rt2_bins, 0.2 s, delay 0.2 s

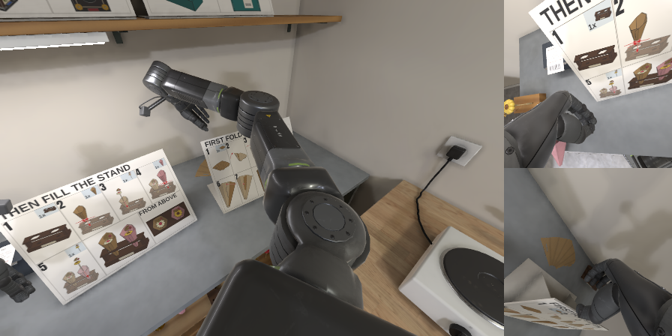R 474 -592 296, -58 -26 -77, 70 -64 -32, 46, tips 15 17 124, 21 77 126, 4 77 125, -12 78 122, -27 80 109. L 540 4 165, -54 3 -84, -84 4 54, 0, tips 15 -42 124, 24 -50 125, 6 -50 125, -10 -41 60, -22 -40 54. Base. Head -65 40. Camera 30 -81 638, 33 -69 -64, -90 -43 0

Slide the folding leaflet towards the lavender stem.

0 103 107 131 136 132 134 134 128 128 128 128 128 128 128 128 128 128 128 128 128 128 128 128 128 128 128 128 128 255 128 128 128 128 128 128 128 128 128 128 128 128 128 128 128 128 128 128 128 128
